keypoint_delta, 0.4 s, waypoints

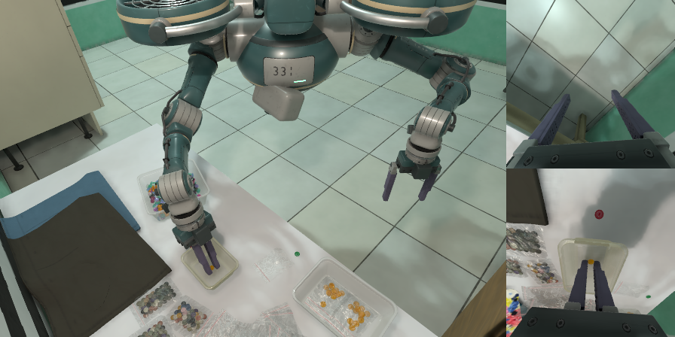R -133 673 401, 20 96 -21, 73 0 68, 11. L 356 636 567, 0 100 0, 100 0 -4, 80. Camera 692, -4 68 74, 100 5 0

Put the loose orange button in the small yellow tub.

R500500500492500492508500507 L500500500
